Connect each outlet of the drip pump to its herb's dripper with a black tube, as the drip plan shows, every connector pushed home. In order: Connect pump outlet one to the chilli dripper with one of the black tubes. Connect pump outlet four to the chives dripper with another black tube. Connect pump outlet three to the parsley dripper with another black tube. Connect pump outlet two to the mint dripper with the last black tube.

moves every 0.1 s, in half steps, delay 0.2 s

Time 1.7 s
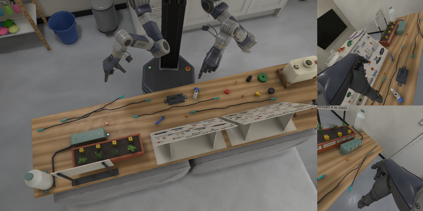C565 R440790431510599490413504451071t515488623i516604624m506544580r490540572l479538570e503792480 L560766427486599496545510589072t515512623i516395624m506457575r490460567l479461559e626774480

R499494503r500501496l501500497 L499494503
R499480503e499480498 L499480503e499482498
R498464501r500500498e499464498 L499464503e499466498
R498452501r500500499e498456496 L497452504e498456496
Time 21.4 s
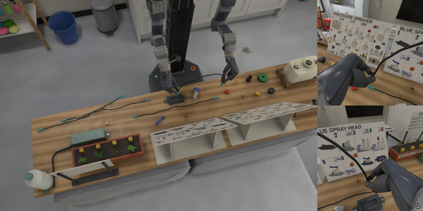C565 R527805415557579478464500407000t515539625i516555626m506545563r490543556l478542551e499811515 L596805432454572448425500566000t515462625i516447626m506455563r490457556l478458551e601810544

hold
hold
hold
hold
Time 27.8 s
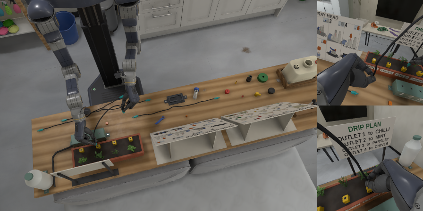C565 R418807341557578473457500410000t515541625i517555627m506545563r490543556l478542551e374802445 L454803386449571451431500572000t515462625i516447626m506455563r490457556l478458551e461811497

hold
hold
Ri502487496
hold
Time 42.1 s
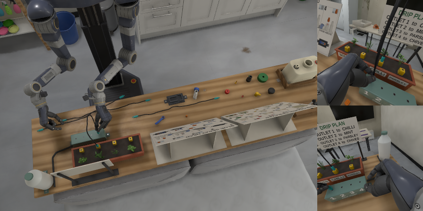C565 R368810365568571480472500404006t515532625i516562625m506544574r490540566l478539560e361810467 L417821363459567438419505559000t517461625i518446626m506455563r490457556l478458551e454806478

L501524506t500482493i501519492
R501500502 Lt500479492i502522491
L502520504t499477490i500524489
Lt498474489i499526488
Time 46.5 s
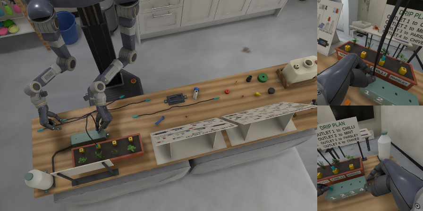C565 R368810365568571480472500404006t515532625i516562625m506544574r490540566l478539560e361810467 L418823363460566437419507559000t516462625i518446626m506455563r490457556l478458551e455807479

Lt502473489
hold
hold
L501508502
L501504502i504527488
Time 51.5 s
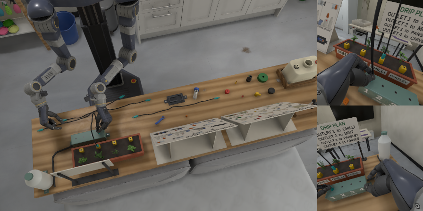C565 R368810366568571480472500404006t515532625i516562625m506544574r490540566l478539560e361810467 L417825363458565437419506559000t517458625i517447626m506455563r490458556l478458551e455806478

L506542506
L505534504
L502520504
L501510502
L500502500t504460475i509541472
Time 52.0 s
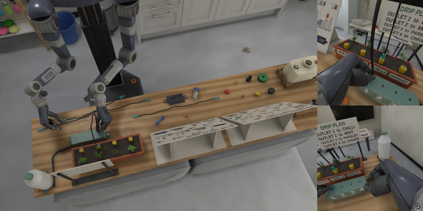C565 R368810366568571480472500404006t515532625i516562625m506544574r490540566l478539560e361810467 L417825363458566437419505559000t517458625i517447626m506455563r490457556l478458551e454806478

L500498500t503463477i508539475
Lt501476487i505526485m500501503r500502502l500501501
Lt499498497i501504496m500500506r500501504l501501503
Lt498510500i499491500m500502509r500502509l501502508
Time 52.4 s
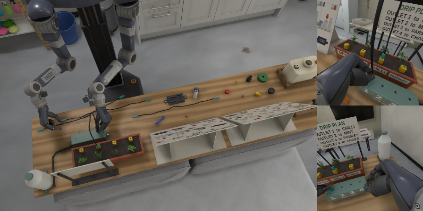C565 R368810365568571480472500404006t515532625i516562625m506544574r490540566l478539560e361810467 L417824363459568439419504559000t517456624i517448626m506455563r490457556l478458551e454806477

Lt498512501i498490500m500501504
L504498503t498512502i498490501m500500502r500501505
Lt500505501m500500502r500500502
Lt500501500i500499500m500500502l500500501
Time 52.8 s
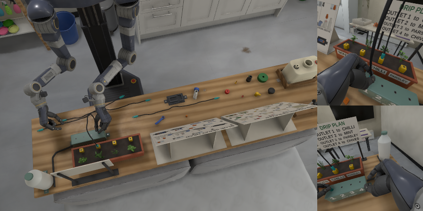C565 R368810365568571480472500404006t515532625i516562625m506544574r490540566l478539560e361810467 L417824363460569439419504559000t515464624i516442625m506457571r490459564l479461558e454806477

L502498504m500500502r500500501
L504496507m500500502
R504500503 L508490514
R507498505500500504500 L516480525
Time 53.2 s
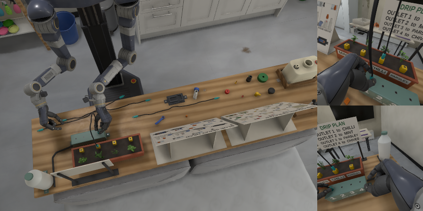C565 R368810365568571480472500404006t515532625i516562625m506544574r490540566l478539560e361810467 L417824363460569439419504559006t515468625i515438625m506457573r490459566l479461560e454806477

R512498509499498512500 L525472534502500499500
R521498514499494519500 L538464541504502495500
R528498514500494525500 L549464544506504490500
R535498518501492531500 L558470544511506483500
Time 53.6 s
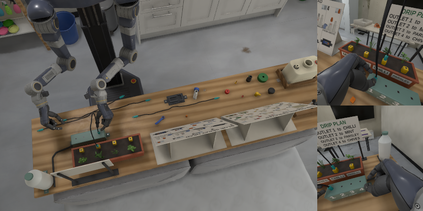C565 R369810366565574481473499404006t515532625i516562625m506544574r490540566l478539560e361810468 L420820368460569440419504559006t515468624i516438625m506457574r490459566l479461560e456807481

R538500520501492536500 L566478542515508478500
R539500522499492537500 L571488539518510474500
R539498522499490537500 L573494538520510473500
R538498520499490537500 L573494538520510473500
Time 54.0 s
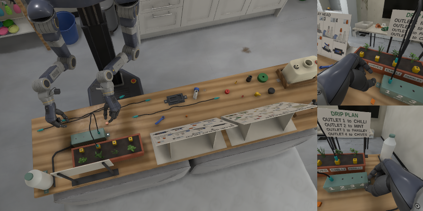C565 R376811369547587484479494402006t515532625i516562625m506544574r490540566l478539560e361810469 L433814377466578448423509563006t515468624i516438625m506457574r490459566l479461560e459809487

R538500520501492536500 L573494538521512471500
R539500522501492536500 L574496540521512471500
R539502522499490537500 L574496540519510472500
R540502519499490537500 L571496539519510472500
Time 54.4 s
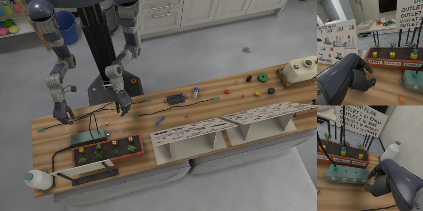C565 R383811374522597487488489401006t515532625i516562625m506544574r490540566l478539560e361810469 L450813386481591463431514571006t515468624i516438625m506457574r490459566l479461560e461810490

R539502518501492536500 L573496538521510471500
R541502517501492536500 L574498535522510472500
R540504515501490536500 L574498533522510472500
R541504512499490537500 L574498528521510471500
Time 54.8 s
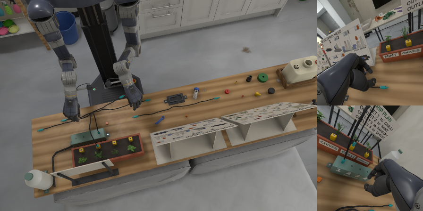C565 R391812378495599487499487401006t515532625i516562625m506544574r490540566l478539560e363810466 L467813395499598478440517578006t515468624i516438625m506457574r490459566l479461560e462810493

R543504513499492537500 L575500525519510472500
R543504513500492534500 L578502522519512472500
R541504512500490534500 L579502521521512471500
R541506512501490536500 L579502521521510471500
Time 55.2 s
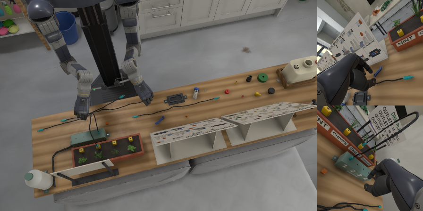C565 R400813380468594486509489401006t515532625i516562625m506544574r490540566l478539560e367808461 L485813402519598493450516585006t515468624i516438625m506457574r490459566l479461560e462810493

R541506512501492536500 L578502519519510472500
R541506512499492537500 L578504519519510472500
R540506510500492534500 L578504522519510472500
R534504509500492530500 L578502522519510472500
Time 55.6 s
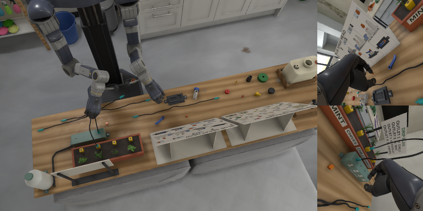C565 R408813383445582484518493402006t515532625i516562625m506544574r490540566l478539560e373806456 L504813406539592505461512591006t515468624i516438625m506457574r490459566l479461560e463810493

R527504508500492525500 L574504519519510472500
R517504507501496518500 L566502517518510474500
R510502506501498511500 L553502514515508481500
L536500512509506486500
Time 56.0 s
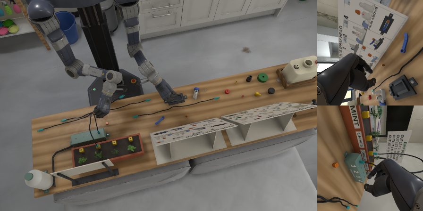C565 R416814384428566480525498403006t515532625i516562625m506544574r490540566l478539560e379803452 L522814411559580514470505595006t515468624i516438625m506457574r490459566l479461560e464810493

L521500509504504491500
hold
hold
L498498501
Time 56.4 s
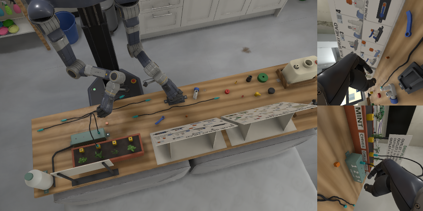C565 R417814385425563480526500404006t515532625i516562625m506544574r490540566l478539560e380803451 L532814413568571517475500597006t515468624i516438625m506457574r490459566l479461560e465810494

hold
hold
R494500501
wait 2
L498498501502500499500
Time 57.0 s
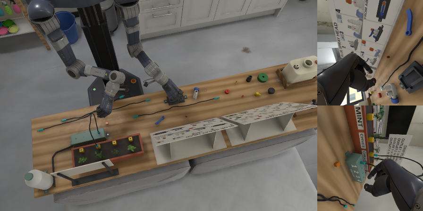C565 R417814385425563480526500404006t515532625i516562625m506544574r490540566l478539560e380803451 L532814413568571517475500597006t515468624i516438625m506457574r490459566l479461560e465810494

hold
B500501500
B500508500
B500520500
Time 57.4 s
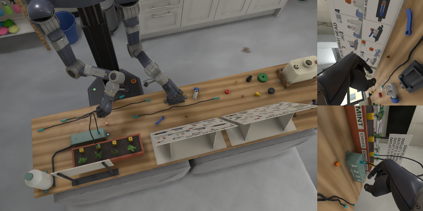C565 R416815385425563480526500404006t515532625i516562625m506544574r490540566l478539560e380803451 L532814413568571518475500597006t515468624i516438625m506457574r490459566l479461560e465810493

B500532500
B500543500
B500551500
B500555500
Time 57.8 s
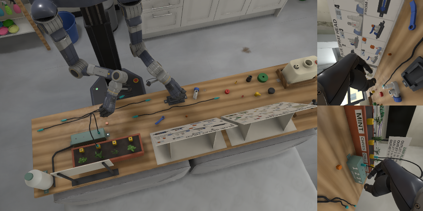C565 R423815386425564480526500403006t515532625i516562625m506544574r490540566l478539560e387803453 L538814415569570518475500597006t515468624i516438625m506457574r490459566l479461560e472810495

B500557500
B500556500
B500552500
B500545500
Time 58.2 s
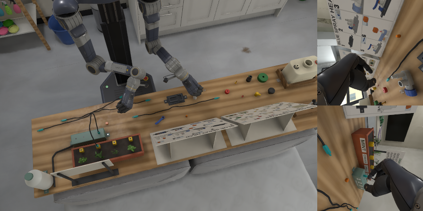C565 R448814392425563480526500404006t515532625i516562625m506544574r490540566l478539560e411803459 L564814421568571518475500597006t515468624i516438625m506457574r490459566l479461560e496810501

B500536500
B500525500
L491496500 B500513500
hold
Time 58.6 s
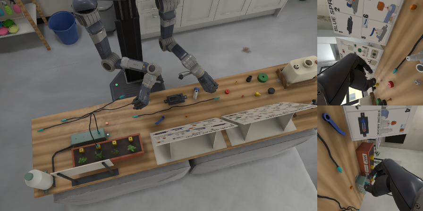C565 R468814398425563480526500404006t515532625i516562625m506544574r490540566l478539560e431803464 L584815426568571518475500597006t515468624i516438625m506457574r490459566l479461560e516810506

hold
hold
hold
hold
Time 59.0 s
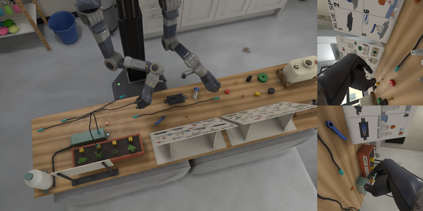C565 R470815398425563480526500404006t515532625i516562625m506544574r490540566l478539560e434803465 L586814427568571518475500597006t515468624i516438625m506457574r490459566l479461560e519810507

hold
hold
hold
hold
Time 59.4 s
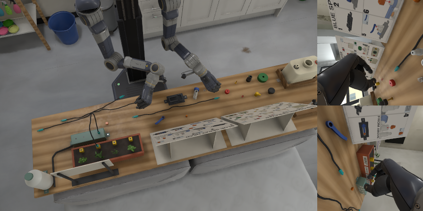C565 R471814398425563480526500404006t515532625i516562625m506544574r490540566l478539560e434803465 L586814427568571518475500597006t515468624i516438625m506457574r490459566l479461560e519810507

R499510498 L499508498
R502524495 L502522495
R502540492500502500500 L501540490
R503554489 L501554488
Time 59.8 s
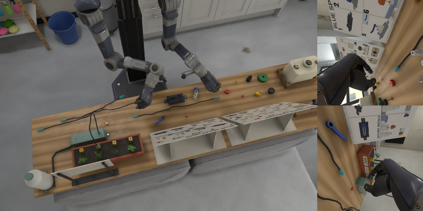C565 R471815398425563480526500404006t515532625i516562625m506544574r490540566l478539560e434803465 L586815427568571518475500597006t515468624i516438625m506457574r490459566l479461560e519810507

R503560489 L501560488
R502556492 L500556491
R500540496 L498540496
R498526501 L497524499
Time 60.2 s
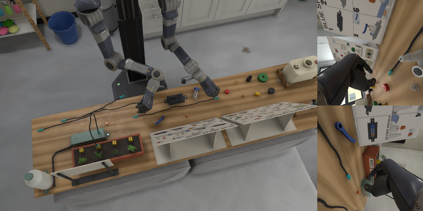C565 R472827395425563481525500403006t515532625i516562625m506544574r490540566l478539560e434803465 L587826424568571518475499597006t515468624i516438625m506457574r490459566l479461560e518810509

L498510501
R498502501
hold
hold
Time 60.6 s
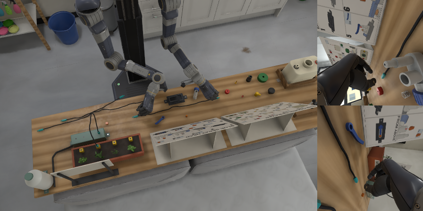C565 R472833395425563480525500403006t515532625i516562625m506544574r490540566l478539560e434803466 L587833423568571518475500597006t515468624i516438625m506457574r490459566l479461560e518810510

hold
hold
R499498503 L496498502
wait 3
R498516501 L498516501
R498536501 L500536500499502498500
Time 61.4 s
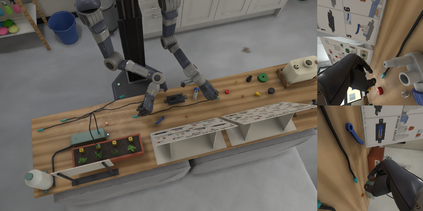C565 R472833395425563480525500403006t515532625i516562625m506544574r490540566l478539560e434803466 L587833423568571518475500597006t515468624i516438625m506457574r490459566l479461560e518810510

R498548501 L500548500
R498550501 L501550502
R499536503 L499536503
R499518503 L497518504
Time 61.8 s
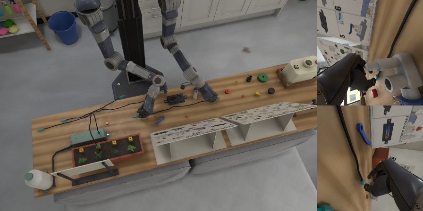C565 R472842395425563480525500403006t515532625i516562625m506544574r490540566l478539560e434803466 L587841423569570517476500597006t515468624i516438625m506457574r490459566l479461560e517810511

R498506501 L496506502
hold
R498502501500502500500
Rt500505499i500497500 Lt501496500i501504500
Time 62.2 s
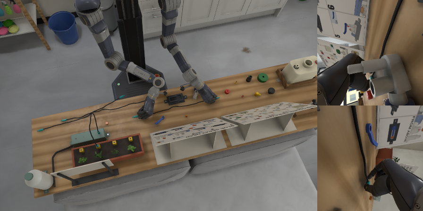C565 R472845395425563480525500403006t515532625i516562625m506544574r490540566l478539560e434803466 L587845423569570517476500597006t514468624i515437625m506457574r490459566l479461560e517810512

Rt500506499i500496500 Lt501495500
Rt501506500i501496500 Li501505500
Ri501494500 Lt500495500i500506500
Rt500503501i501494500 L499502503t500495500i501507500
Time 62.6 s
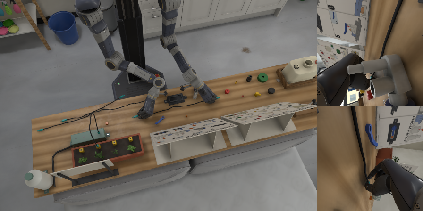C565 R472845395425563480525499403001t515536624i515561626m506544574r490540566l478539560e435803466 L587845423569570517476501597002t515465624i516439626m506457574r490459566l479461560e517811512

Rt500505500i501493500 Li501507499
Rt500506500i501491499 Lt500495500i501509499
Rt500507499i501490498 Lt500494500i501509498
Ri502490497 Lt500494500
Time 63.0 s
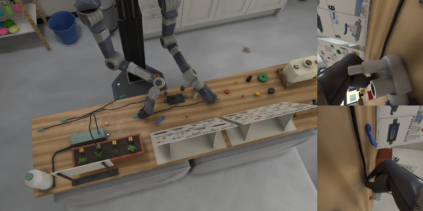C565 R473845394425563480525499403000t515540625i516558627m506544574r490540566l478539560e435803466 L587845423569570516476501597000t515460625i516442627m506457574r490459566l479461560e517811511

Lt500495499i501506498
Rt501512496i503484495m500499498r500500498l501500498 Lt500491496i502514496m500500499r500500499l500500499
Rt502518492i504477491m500500497r500500497 Lt502485494i504521493m500500497r500500497l500500497
Rt502520491i504474490m500500497l501500497 L499502503t502479491i505526490l501500497
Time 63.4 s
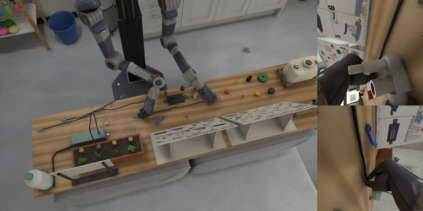C565 R473845395425563480525499403000t515541625i516557627m506544574r490540566l478539560e435803466 L587845423569570517476501597000t515458625i516442627m506457574r490459566l479461560e517811512

R495498503t502521491i504475490m500500497r500500497 L497498504m500500497r500500497
R496488505m500500497r500500497l501500497 L497490504m500500497r500500497l501499498
R498466505m500500497 L497464504t502481492i504521492m500500497l501500498
R499442507t501517494i503482493m500500497r500500497l500500498 L497442506t501486495i503515495m500500497r500500497l500500498
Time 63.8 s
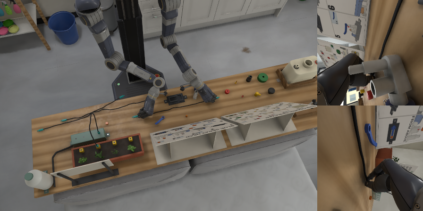C565 R472845395425563481525500403000t516540625i517555627m506544570r490540562l479539557e435803466 L587845423569570517476500597000t515460625i516445627m506457571r490460563l479461557e517811512

R499426512t500512496i501487495m500500497l500500498 L491424509t500488496i502513496m500500497r500500497l500500498
R500420513m500500497r500501497l500500498 L490416510m500500497l500500498
R501432511i498486495m500500497l500501498 L490432507t500487496m500500497r500499497l500499498
R501454506t501513496i503483495m500500497r500501498 L494456506m500500497l500499498
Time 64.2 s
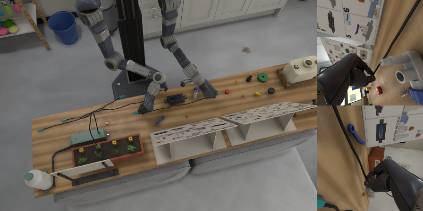C565 R473831396425563481525500403000t516541625i518556627m506544567r490540559l479539554e434803466 L586831424569570517476500597000t515461625i516445626m506457567r490460559l479460554e517811511

R499476503t501511496i502485495m500501498r500501499l500501499 L497476504500500500500m500499498
Rr500501499l500501499 Lr499499499l500499499
Rm500501499r500501499 Lm500499499
Ri502488496r499501499l500501499 Lr500499499
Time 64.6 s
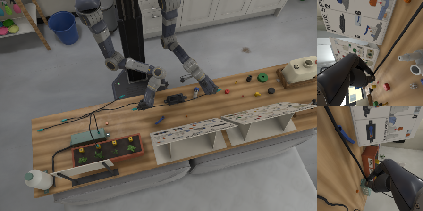C565 R473823397425563481525500403000t515539625i516554626m506544563r490541557l478541552e435803465 L585823425569571517476500597000t515461625i516445626m506456564r490459557l479459552e518810510

Rt501513496r499502499 Lr500499499
hold
hold
L498500501
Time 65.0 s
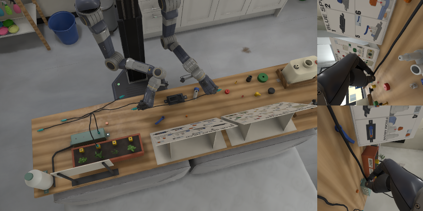C565 R473823397425563481525500403000t515539625i516554626m506545563r490543556l478542551e435803465 L585823425569571517476500597000t515461625i516445626m506455563r490458556l478458551e518810510

hold
hold
hold
R494498501500500496500 L492496502497500504500
R488494499500502491500 L487494500495498507500
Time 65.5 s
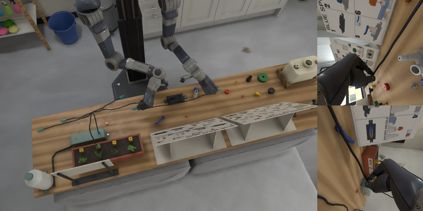C565 R473823397425563481525500403000t515539625i516554626m506545563r490543556l478542551e435803465 L585823425569571517476500597000t515461625i516445626m506455563r490457556l478458551e518810510

R478490498498506483500 L478490498491494514500
R471488497498508476500 L473486496488492520500
R466486496498508471500 L466484496486492524500
R460482494499510469500 L459482495483490527500
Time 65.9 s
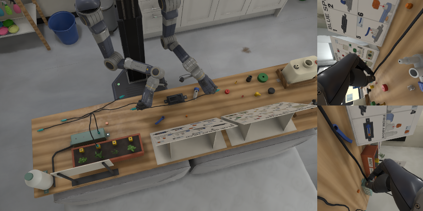C565 R471822397429568482522498403000t515539625i516554626m506545563r490543556l478542551e433804466 L583822425564575515474502597000t515461625i516445626m506455563r490457556l478458551e518810509

R460482497498510467500 L457482496481490528500
R461484496497510465500 L457482496482490530500
R463484495498510467500 L456484494484490529500
R464484497498510467500 L455484492481490528500
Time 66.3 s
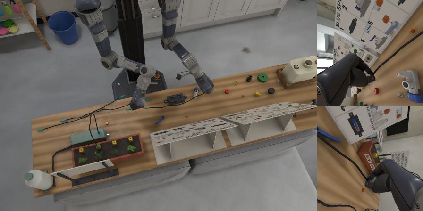C565 R464819396446583486514492401000t515539625i516554626m506545563r490543556l478542551e427806470 L574819423547588509466509594000t515461625i516445626m506455563r490457556l478458551e518810508

R465484498498510467500 L453484493482488530500
R467484497498512467500 L452484494484490529500
R470484498498512467500 L452484494481490528500
R470484498497510465500 L450486495482490530500
